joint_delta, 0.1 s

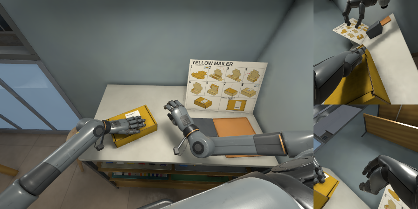R joints 12 74 -68 115 -77 -58 136, 483 -191 172, 80 13 -59, 58 11 81, 25, tips 17 26 124, 25 67 124, 6 67 125, -14 67 121. L joints 24 38 -48 99 71 -45 -39, 497 21 35, 4 -20 -98, -23 95 -20, 29, tips 58 -103 74, 33 -143 96, 6 -155 99, -22 -145 96. Torso joints 793. Base. Head -17 50. Camera 123 -22 693, 61 -19 -77, -29 -96 0

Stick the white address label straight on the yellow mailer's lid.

R500500500501500500499501t500499500i500500500m500500500r500500500 L505506501513491486521498t500500500i500500500m500503504r500501501 B500500500 E500500
